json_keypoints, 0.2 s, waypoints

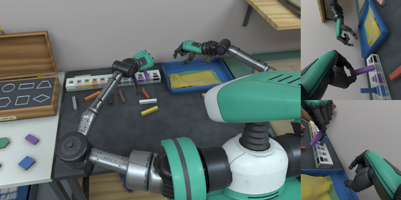R 724 29 904, 31 36 -88, 56 68 48, 17, tips 15 24 124, 15 69 126, 6 43 74, -10 40 66, -21 39 59. L 665 213 929, 72 2 -69, -25 94 -24, 2, tips 15 -36 124, 16 -60 125, 7 -45 64, -10 -42 57, -22 -41 52. Base. Camera -183 343 1593, 69 -13 -72, -18 -98 1
{"right": {"points": [687.0, -14.3, 1009.4, 713.8, 16.5, 895.1, 734.3, 41.6, 912.6], "thumb": [14.8, 24.2, 124.3], "index": [15.3, 68.6, 125.8], "middle": [6.3, 43.4, 74.5], "ring": [-9.9, 40.0, 66.1], "little": [-21.0, 39.1, 59.3]}, "left": {"points": [578.7, 211.6, 1012.4, 662.3, 223.9, 926.5, 667.8, 203.1, 931.7], "thumb": [15.1, -35.6, 124.0], "index": [15.5, -60.4, 125.3], "middle": [6.9, -45.0, 64.2], "ring": [-9.7, -41.8, 57.2], "little": [-21.8, -41.4, 52.0]}, "base": [0.0, 0.0, 0.000]}

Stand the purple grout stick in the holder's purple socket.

{"right": {"points": [687.0, -14.4, 1009.4, 713.9, 16.4, 895.1, 734.4, 41.5, 912.6], "thumb": [15.3, 24.8, 123.6], "index": [15.1, 68.9, 125.8], "middle": [6.0, 43.4, 74.9], "ring": [-9.3, 40.1, 65.8], "little": [-21.4, 39.1, 58.9]}, "left": {"points": [581.9, 218.7, 1005.7, 673.1, 230.0, 927.9, 676.4, 210.7, 931.5], "thumb": [16.0, -42.5, 122.0], "index": [16.5, -54.7, 123.6], "middle": [6.8, -45.0, 64.2], "ring": [-9.8, -42.0, 57.0], "little": [-21.5, -41.4, 51.9]}, "base": [0.2, 0.0, 0.000]}
